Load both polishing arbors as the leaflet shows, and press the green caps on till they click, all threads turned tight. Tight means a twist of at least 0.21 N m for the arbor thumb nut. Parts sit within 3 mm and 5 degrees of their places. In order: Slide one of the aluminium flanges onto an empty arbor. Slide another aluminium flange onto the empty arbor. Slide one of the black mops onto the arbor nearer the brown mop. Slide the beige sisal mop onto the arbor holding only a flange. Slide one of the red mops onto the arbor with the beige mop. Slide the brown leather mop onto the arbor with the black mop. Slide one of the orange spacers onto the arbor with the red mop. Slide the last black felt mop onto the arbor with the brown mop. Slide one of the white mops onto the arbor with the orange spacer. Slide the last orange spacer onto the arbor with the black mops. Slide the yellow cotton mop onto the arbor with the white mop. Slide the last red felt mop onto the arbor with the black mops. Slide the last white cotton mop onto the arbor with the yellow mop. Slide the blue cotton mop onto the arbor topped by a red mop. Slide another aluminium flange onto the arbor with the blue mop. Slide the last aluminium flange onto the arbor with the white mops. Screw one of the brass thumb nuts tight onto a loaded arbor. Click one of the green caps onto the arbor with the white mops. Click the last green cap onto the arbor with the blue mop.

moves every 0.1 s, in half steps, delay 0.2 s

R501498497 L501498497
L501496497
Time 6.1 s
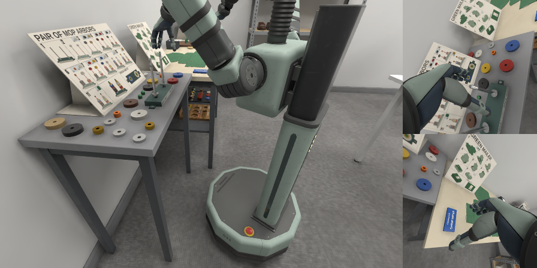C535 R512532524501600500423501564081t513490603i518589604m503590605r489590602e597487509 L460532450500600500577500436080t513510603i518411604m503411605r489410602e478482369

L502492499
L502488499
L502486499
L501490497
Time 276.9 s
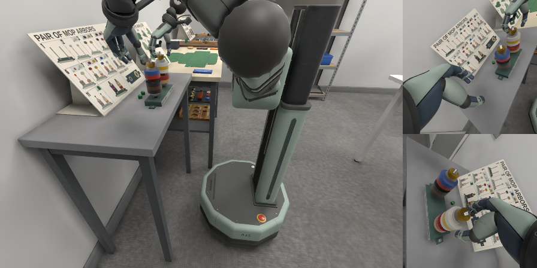C535 R454541456500600499415500448048t512511604i520572605m506570605r492534555e521486521 L453526372518594529585500447044t513489604i520432606m505432605r492466555e513507313

R532498518
R538498501i500492500
R539498485i501493500
R535500472
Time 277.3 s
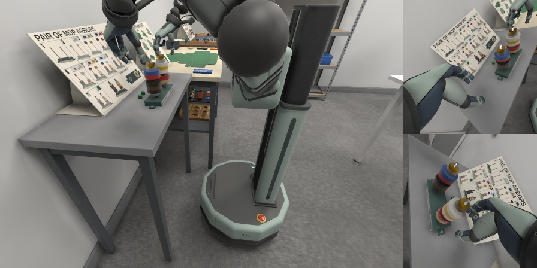C535 R458541461500600499414500449045t512511604i519568605m505568605r492534555e526488525 L453526373518594529585500447044t513489604i520432606m505432605r492466555e513507313

R526500465i502500500
R514502462i501503500
R503502459i500504500m501504501
R489504461i500504500m501508502
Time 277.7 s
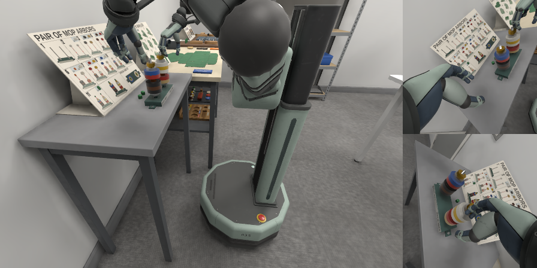C535 R464540456500600499414499449040t512511605i520563605m504563604r492534555e528486524 L453525373518594529585500447044t513489604i520432606m505432605r492466555e513507313

R478504470m501511502
R470504487m501513503
R466504504m500512502
R470502518m500508501
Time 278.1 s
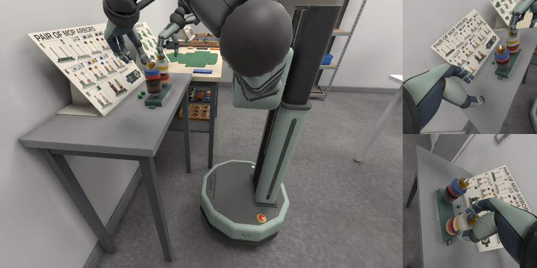C535 R462540449500600500414500448042t513511605i520567605m506564604r492534555e524483519 L453526372518594529585500447044t513489604i520432606m505432605r492466555e513507313

R475500525m499503500
R488498518m499496499
Rm499494499
hold
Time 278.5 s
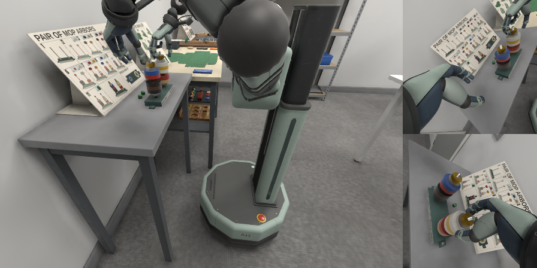C535 R455541452500600499414500448048t512511605i520568605m506574606r492534555e521484518 L453526373518594529585500447044t513489604i520432606m505432605r492466555e513507313

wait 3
Rm500498500
hold
Ri499499500
hold
R503500506
R498500518
R494500533m501498500
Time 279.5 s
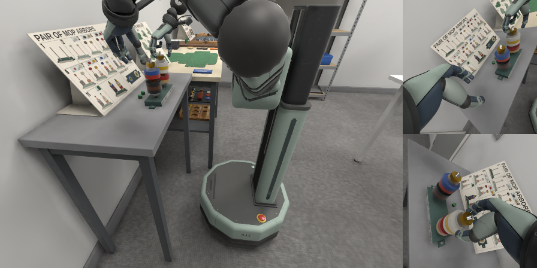C535 R455541452500600500414500448045t512511605i520568605m505568605r492534555e521484518 L453526372518594529585500447044t513489604i520432606m505432605r492466555e513507313

R499500538e505516524
R508500535i499495500m501500500
R523500527i500493500m500501500
R532498516i500492500
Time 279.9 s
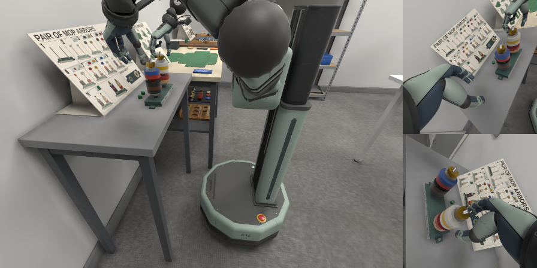C535 R454541457500600500414500448046t512511605i520572605m506567605r492534555e522486522 L453526372518594529585500447044t513489604i520432606m505432605r492466555e513507313

R538498501m499501500
R539498485
R535500472
R526500465i502501501
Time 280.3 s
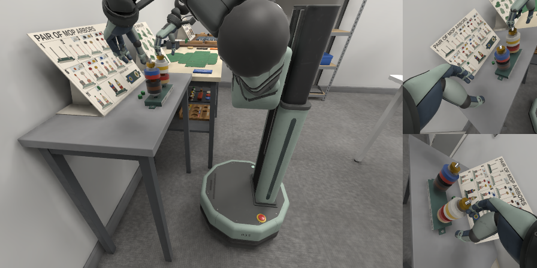C535 R459541461500600499414500449044t512511605i519566605m506567605r492534555e527488526 L453526373518594529585500447044t513489604i520432606m505432605r492466555e513507313

R513502460i501503500
R503502457i500503500
R489504461m502508502
R476504469i500502500m502510502
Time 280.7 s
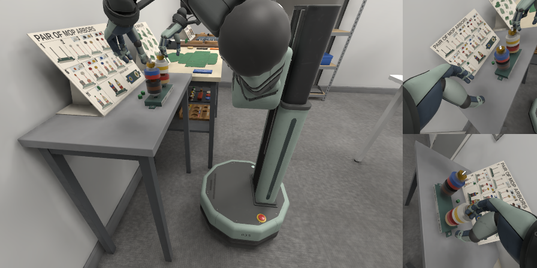C535 R464541456500600499414499449040t512511605i520565606m504561604r492534555e527485523 L453525373518594529585500447044t513489604i520432606m505432605r492466555e513507313

R467504480m502512502
R463504494m501512502
R469502514
R478498533m499499500
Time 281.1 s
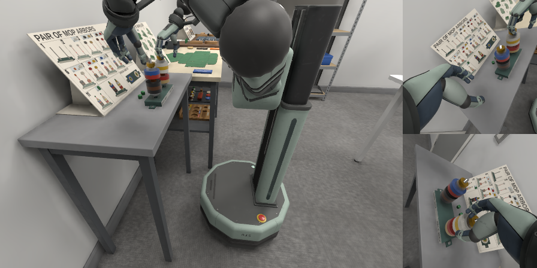C535 R460541448500600500414500448044t512511605i520567605m506567605r492534555e523483517 L453526372518594529585500447044t513489604i520432606m505432605r492466555e513507313

R487496542m499496499
R493498539m499495499
R500500536
R508500535i499495500
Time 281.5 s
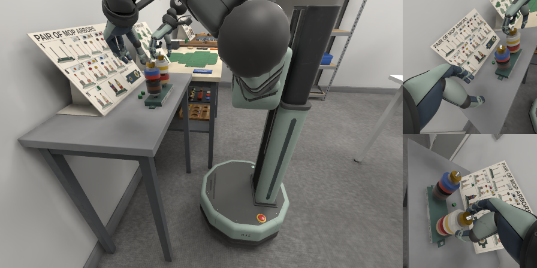C535 R455541454500600499415500448047t512511605i521570605m506571606r492534555e522485519 L453526372518594529585500447044t513489604i520432606m505432605r492466555e513507313

R522500534i499493500
R533500526i499492500e519512528
R539498505e514506516
R539498485i500498500
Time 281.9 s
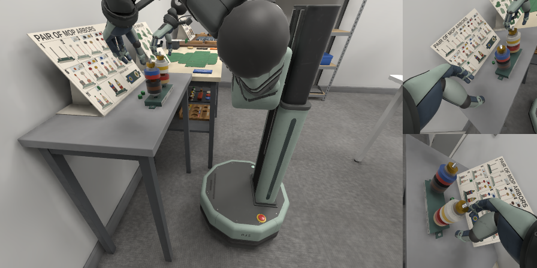C535 R455541461500600499414500448045t512511604i520569605m506568605r492534555e525487524 L453526372518594529585500447044t513489604i520432606m505432605r492466555e513507313

R530500468i500502500
R522500461
R513500460
R505502457
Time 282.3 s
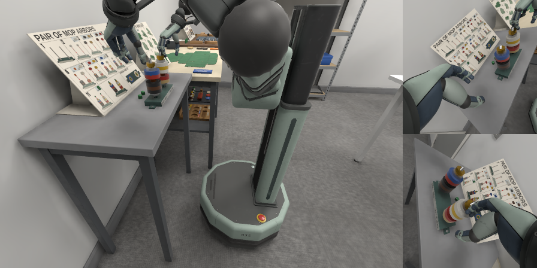C535 R463541459500600500414500449043t512511605i520565605m505567605r492534555e528487526 L453526373518594529585500447044t513489604i520432606m505432605r492466555e513507313

R489502459m502508502
R478504466m501510502
R469504480m501511502
R465502496m500510501
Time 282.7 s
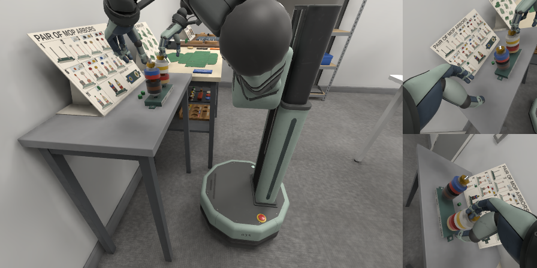C535 R464541451500600500414499448041t512511605i520567605m505561604r492534555e525484520 L453525373518594529585500447044t513489604i520432606m505432605r492466555e513507313

R468498518m499502500
R476498535m499497500
R485498540
R491500539
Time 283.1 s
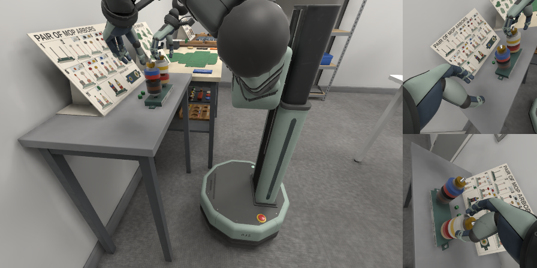C535 R457541449501600500414500448046t512511605i520567605m506572606r492534555e521483517 L453526372518594529585500447044t513489604i520432606m505432605r492466555e513507313

R501500538
R510500537
R522498532i500495500
R533498524i500494500
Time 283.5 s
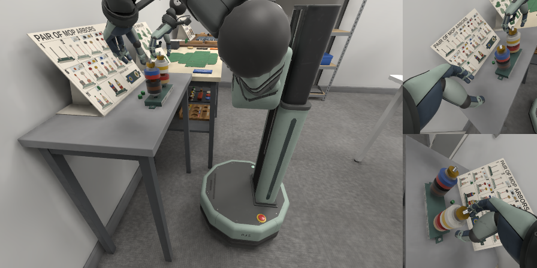C535 R454541457500600499414500448047t512511605i520571605m505568606r492534555e523486521 L453526372518594529585500447044t513489604i520432606m505432605r492466555e513507313

R539498503
R539500485e509502505
R531500470i500501500
R520500463
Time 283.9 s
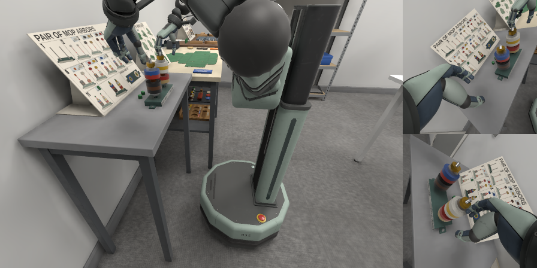C535 R460541462500600499414500448044t512511604i520566605m505568606r492534555e528487526 L453525373518594529585500447044t513489604i520432606m505432605r492466555e513507313

R511500460
R507500455i501502500m502503500
R502502468m502508501
Ri500501500m502510501
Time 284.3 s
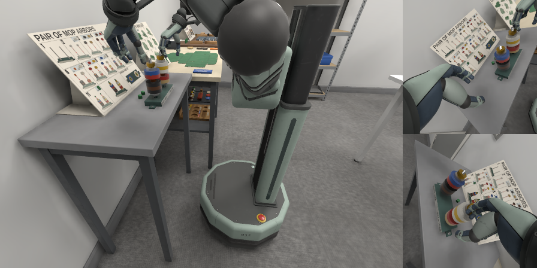C535 R464541456500600499414500449041t512511605i520567605m503561604r492534555e527485523 L453525373518594529585500447044t513489604i520432606m505432605r492466555e513507313

Rm502510501
R498504502m502510502
Rm501510502
R496502497m500510502
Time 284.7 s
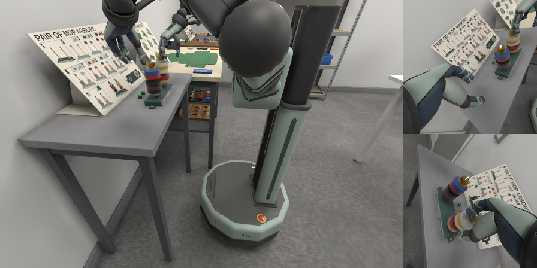C535 R464541451500600500414500448042t512511605i520568605m506563604r492534555e526484521 L453526372518594529585500447044t513489604i520432606m505432605r492466555e513507313

R486502486m500510501
R476502481m499510501
R462502484
R459500495m499500500
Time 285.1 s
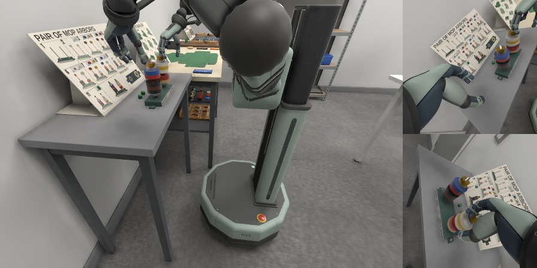C535 R464541450500600500415500448044t512511605i520568605m507566605r492534555e525484520 L453525373518594529585500447044t513489604i520432606m505432605r492466555e513507313

R461498513m499494500
R469498524500486502500m499493499
R484498518500446502500
R497498508500424500500
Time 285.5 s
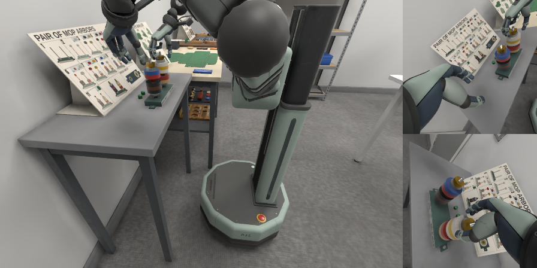C535 R455541449501600500414500448047t512511605i520568605m506573606r492534555e520483516 L453526372518594529585500447044t513489604i520432606m505432605r492466555e513507313

R500498504500448500500
R502498502500482502500
R504498500
hold
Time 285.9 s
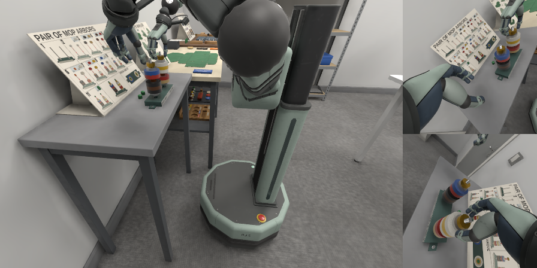C535 R452541451501600500441500420045t512511604i520568605m505568605r492534555e517488520 L453526373518594529585500447044t513489604i520432606m505432605r492466555e513507313

Rt500502500i500498500m500498500
R500502502t500506500i500494500m500494500
Rt500509500i500491500m500491500
Rt500511500i500489500m500489500
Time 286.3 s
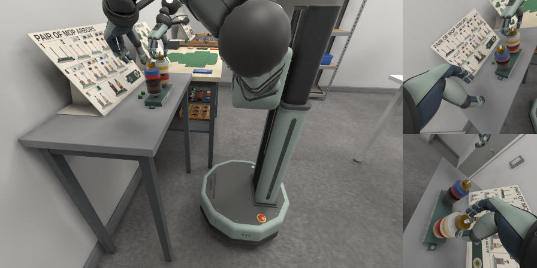C535 R453541451500600500442500419044t512511605i520568605m505568605r492534555e517488521 L453526372518594529585500447044t513489604i520432606m505432605r492466555e513507313

R504500502500504500500t500511500i500490500m500490500
R504500502498518500500t500504499i500498499m500498499
R502500500498530498500t501513496i499494498m500496498r500500498
R502500500500534500500t503524491i498489496m500492495
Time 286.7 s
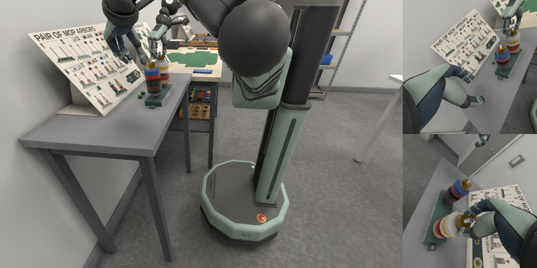C535 R452541451500600500441500420026t512520605i520558606m505557605r492534555e517488521 L453526373518594529585500447044t513489604i520432606m505432605r492466555e513507313

R502500500500534500500t505527490i498487496m500489496r500500497e501490488
R502498500500534500500t506528490i498485496m500488496
R500498498500536500500t508527490r500500498
R500498498500536500500r500500498
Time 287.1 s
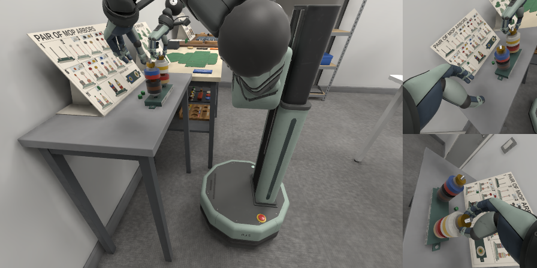C535 R453542451500600499424500435022t509522604i520557605m505556604r492534553e519486519 L453525373518594529585500447044t513489604i520432606m505432605r492466555e513507313

R502500500500534500500t511528489r500500498
R502500502500526500500t514528489m499488495r500500498
R502500502500518500500
R500500502500512500500t517528489r500500498
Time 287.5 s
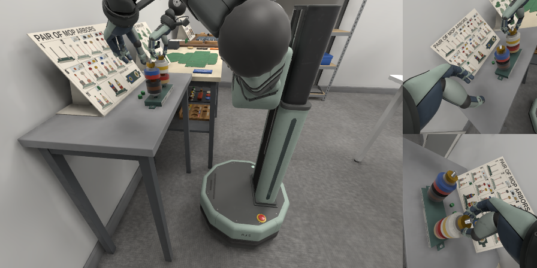C535 R453542451500600499410500456021t504522603i520555605m506556604r492534551e520483515 L453526373518594529585500447044t513489604i520432606m505432605r492466555e513507313

R502500502500512500500
R502498502500498500500t519528489r500501498
hold
Rt520528488i497487495
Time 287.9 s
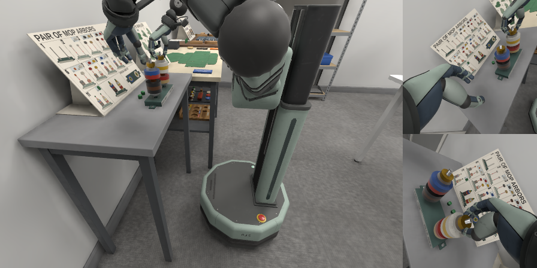C535 R453542451500600499406500466020t504523603i521555605m506556604r492534549e520481513 L453526373518594529585500447044t513489604i520432606m505432605r492466555e513507313

hold
Rt520529488i497486495r500501499
R502500500t512516496i498492498m499493498r500501500
Rt501501500i500499500m500499500r500500501
Rt500499500i500501500m500501500r500499501
Rr500499500
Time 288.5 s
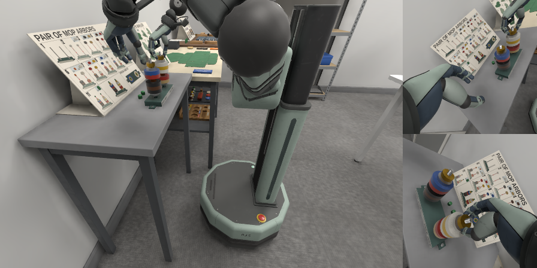C535 R453542451500600499408500462021t505522603i521556605m505556605r492535547e520482514 L453526373518594529585500447044t513489604i520432606m505432605r492466555e513507313

R504496500t501500500i500501500m500501500
R504488502t501500500i500501500m500501500
R502478500500498500500t502496500i500505500m500505500
R500466500500492500500t505492500i499509500m500509500r500500503
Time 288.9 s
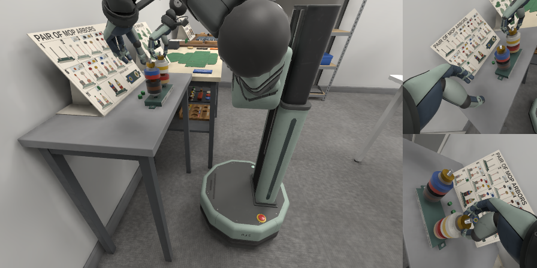C535 R453541451500600499407500463025t504520603i521557605m505558605r492534548e520482513 L453526373518594529585500447044t513489604i520432606m505432605r492466555e513507313

R498456496500484502500t507489500i499510500m500511500r500499505
R493450493500474502500t506493501m500507500r500500506
R484456488500468500500m500503500r500500505
R476468481500464500500
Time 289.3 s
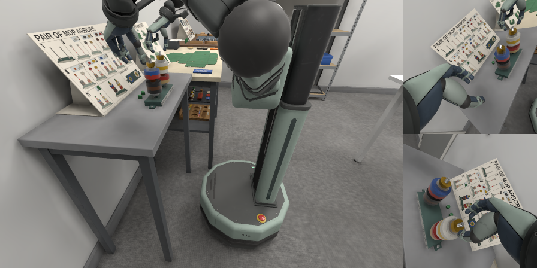C535 R452534450500600500411500455042t510512604i520566605m505567605r492534551e522481513 L453526372518594529585500447044t513489604i520432606m505432605r492466555e513507313

R471484477500464500500r500500502
R471500475500464500500
R473514477500464500500
R475522479500464500500t501500500
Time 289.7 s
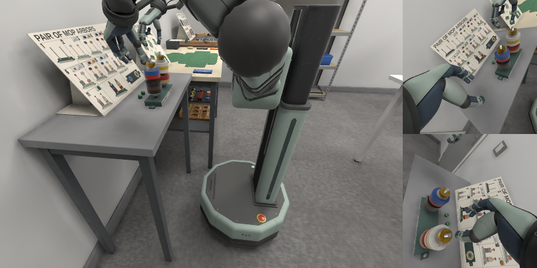C535 R446528446500600500425500433046t512510604i520568605m505569605r492534555e518481510 L453526372518594529585500447044t513489604i520432606m505432605r492466555e513507313

R480526480500462502500
R482528484500462502500
R484528486498464500500
R484530486498464500500
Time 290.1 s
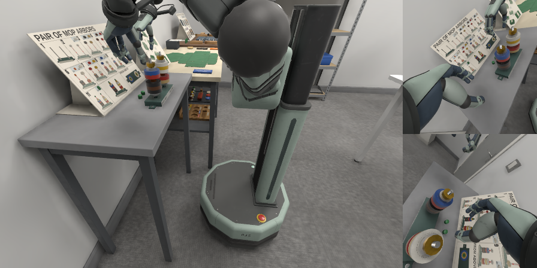C535 R441533441500600500447500415046t512510605i520568605m505569605r492534555e510484507 L453526372518594529585500447044t513489604i520432606m505432605r492466555e513507313

R484532488500464500500
R486534488500464500500
R488534487500464502500
R489536489500464502500
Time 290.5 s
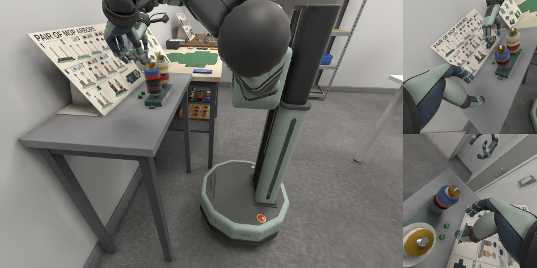C535 R437540438501600500471500404046t513510605i520568605m505569605r492534555e502489503 L453526373518594529585500447044t513489604i520432606m505432605r492466555e513507313

R489536491500464500500
R489538491500464500500
R489540491500464500500
R491544491500462500500
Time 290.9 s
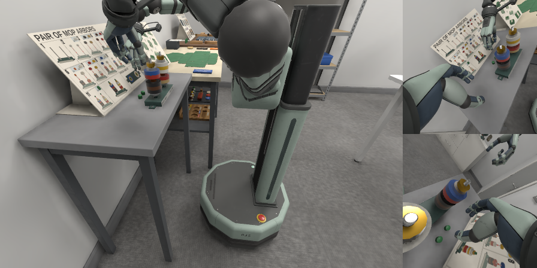C535 R434548435500600500498500400046t513510605i520568605m505569605r492534555e495494498 L453526372518594529585500447044t513489604i520432606m505432605r492466555e513507313

R491548491500462500500
R491552493500464502500
R493556495500470502500
R496558497500480500500
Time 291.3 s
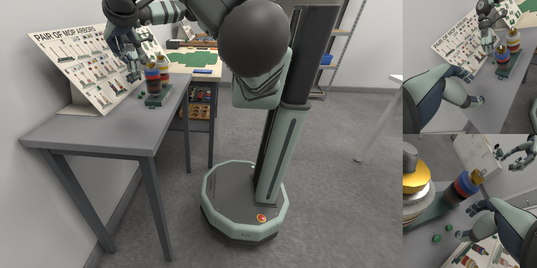C535 R431558433500600500526500403046t513510605i520568605m505569605r492534555e488501490 L453526372518594529585500447044t513489604i520432606m505432605r492466555e513507313

R498552498500488500500
R500534500
R502516500
R502504502
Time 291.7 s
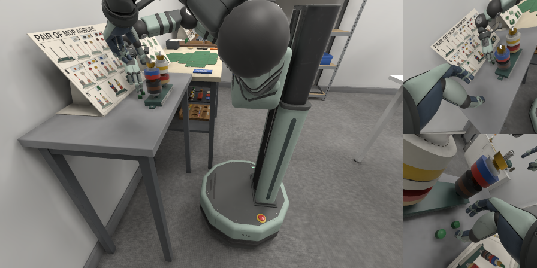C535 R430570432500600500539500408046t513510605i520568605m505569605r492534555e483508485 L453526372518594529585500447044t513489604i520432606m505432605r492466555e513507313

R502500502
hold
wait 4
R504514502t500503500i500497500m500497500
R504528502t500507500i500493500m500494500
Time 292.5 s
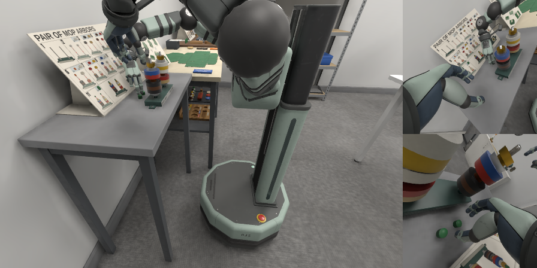C535 R430571432500600500539500408046t513510605i520568605m505569605r492534555e483509485 L453526372518594529585500447044t513489604i520432606m505432605r492466555e513507313

R502530502t500510500i500490500m500491500
R502520502t500512500i500489500m500489500
R502510502t500511500i500489500m500488500
Rt500511500i500490500m500489500
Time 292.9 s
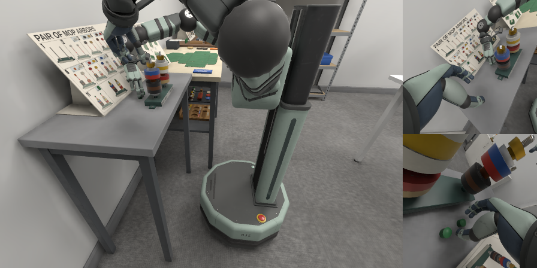C535 R430576432500600500539500408035t513515605i520562605m505563605r492534555e482511486 L453526372518594529585500447044t513489604i520432606m505432605r492466555e513507313

Rt500504500i499494500m500495500
Rt500504500i499496500m500496500
Rt500503498i499498499m500499499
Rt501508497i499497498m500497498r500500498
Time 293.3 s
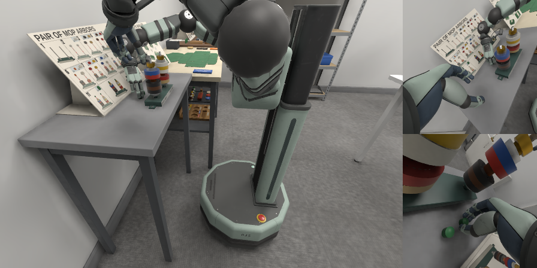C535 R430577432500600500539500408013t513526605i520551606m505552605r492534555e482511485 L453526372518594529585500447044t513489604i520432606m505432605r492466555e513507313

Rt501510496i499496498m500496498
Rr500500497
Ri500495499
Rt500508498r500500498
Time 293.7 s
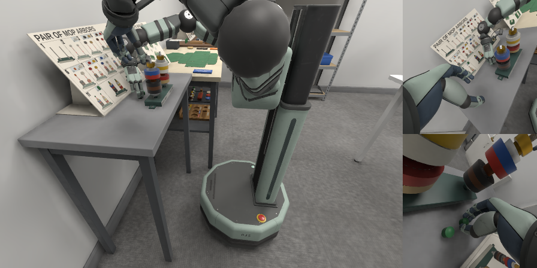C535 R430577432500600500539500408012t513527604i520551605m505551605r492534554e482511485 L453526372518594529585500447044t513489604i520432606m505432605r492466555e513507313

R504496502m499495498r500500498 L501498506t499499500i500501500m500501500
R504486502 L496500521500502500500t500496500i500502500m500502500
R504474503500502500500r500500498 L491504539500504502500t500499500i500501500m500501500
R507460507500510500500 L485508556498514504500
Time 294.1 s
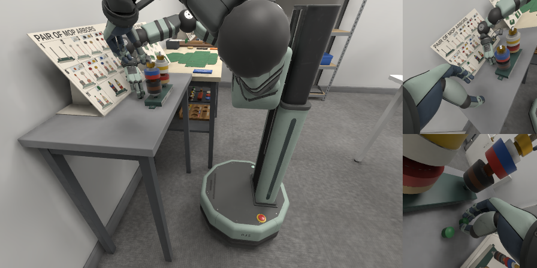C535 R430577432500600500539500408012t513527604i521550605m505551605r492534552e482511486 L453526373518594529585500447044t513489604i520432606m505432605r492466555e513507313

R511450511500518500500t501509498r500500498 L482512569499524506500
R514442512500526500500 L481514573499532508500
R516440512500532500500 L482516569499534510500
R518442514498536500500r500501499e529468543 L483516562499534510500
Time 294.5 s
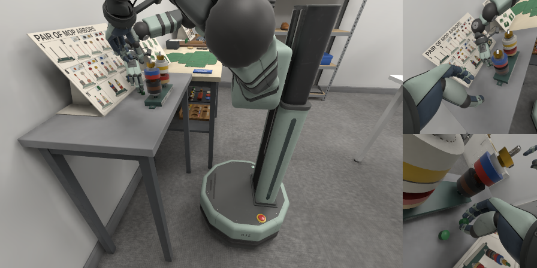C535 R431569433500600500532500405011t513527604i521550605m505551605r492534550e485506488 L449528383519595526579501439041t513488604i520433606m505433605r492466555e508504317

R518444514498538500500e532472545 L483518560497534508500
R518444516500540500500e533472538 L485520558497536508500
R518448516500540500500 L487520556499536510500
R520450516500540500500r500501499 L486520552499534510500
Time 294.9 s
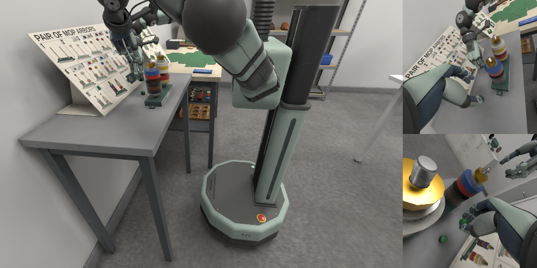C535 R434557435500600500507500400011t513527604i521550605m505551605r492535548e492498497 L445531396519596520560505420042t513488604i520433606m505433605r492466555e500501324

R520450516500538500500 L486522552499534508500
R522452515500538500500 L488522552497534508500
R522454517500538500500 L488524550497534510500
R527452521500538500500 L490524548499534510500
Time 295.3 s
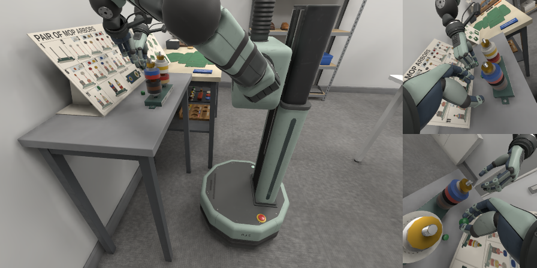C535 R438546438500600500478500403011t513527604i521550605m505551605r492536547e500492504 L441536408517598514537506407042t513488604i520433606m505433605r492466555e492500332

R529450523500540500500 L490526548499534508500
R534450528500540500500 L488528548497534508500
R540452531500536500500 L488530548497536510500
R545466537500526500500 L490532548497536510500
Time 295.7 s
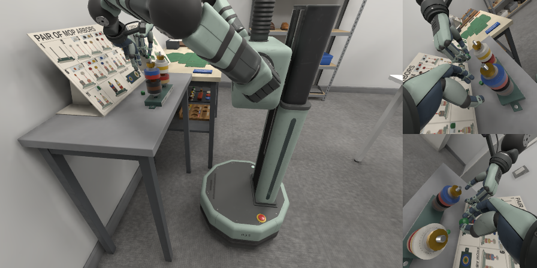C535 R443536443500600500450500413011t513527604i521550605m505551605r492536547e509486509 L438541418513599508512507401042t513488604i520433606m505433605r492466555e485499343

R545484537500514500500 L490534548499534508500
R531500526500506498500 L488540548499534508500
R516510512500502498500 L488544550497534510500
L488552550497534510500
